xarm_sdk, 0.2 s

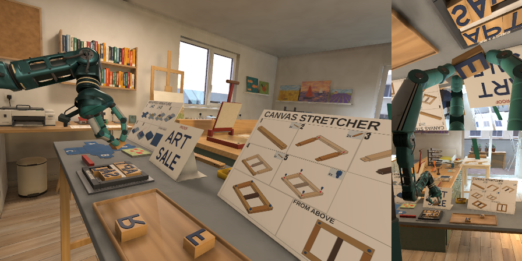R 428 106 147, 50 16 -85, 25 91 32, 37, tips 0 -12 154, 48 28 154, -11 6 153. Base. Camera 635 -498 271, 4 99 -14, 100 -3 7
arm.set_servo_cartesian([427.8, 106.5, 147.2, 159.5, 24.7, 155.6])
arm.set_gripper_position(215)
arm.move_thumb(0.0, -12.3, 153.6)
arm.move_index(48.5, 28.0, 153.8)
arm.move_middle(-11.0, 6.3, 153.0)
base.move(0.0, 0.0, 0.0)

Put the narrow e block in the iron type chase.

arm.set_servo_cartesian([419.5, 118.5, 147.7, 164.8, 24.4, 166.2])
arm.set_gripper_position(128)
arm.move_thumb(0.0, -9.7, 152.5)
arm.move_index(36.6, 20.6, 153.5)
arm.move_middle(-8.3, 4.5, 151.8)
base.move(-0.2, 0.0, 0.0)
